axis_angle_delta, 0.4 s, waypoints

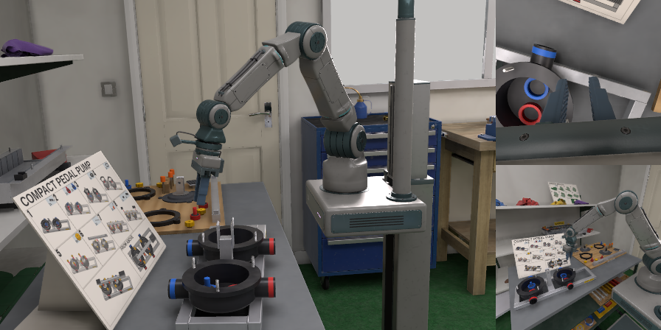R 521 322 1018, 22 6 -97, 27 -96 0, 24. Base. Camera 452 1627 1399, -5 -97 -22, -100 6 -4

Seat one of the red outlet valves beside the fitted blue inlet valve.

position: 1.2 -15.2 -2.5; rotation: -0.21 0.68 -0.71 2.9
base: 0.0 0.0 0.0
